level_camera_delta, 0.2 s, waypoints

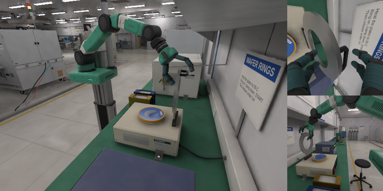R 175 180 625, 53 75 -40, 72 -65 -25, 90, tips 19 -53 147, 18 53 147, -18 53 147, -18 -53 147. Camera 554, -1 41 91, 100 2 0

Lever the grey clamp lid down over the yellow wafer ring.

R508530497502499503501t500500500i500500500m500500500r500500500
